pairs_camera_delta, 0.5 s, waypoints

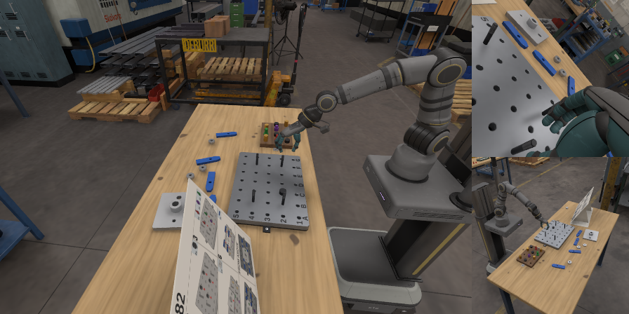R 195 -30 877, 1 79 61, -100 -1 3, 34, tips 13 16 105, 17 63 106, 3 63 105. Base. Camera 633, -1 -79 -61

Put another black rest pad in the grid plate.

position x=+32 y=-93 z=+103 rotation rx=+0.3 ry=+2.9 rz=+2.1 thumb thumb_x=+0 thumb_y=+0 thumb_z=+0 index index_x=+0 index_y=+0 index_z=+0 middle middle_x=+0 middle_y=+1 middle_z=+0 | base forward=+0 left=+0 turn_left=+0.0
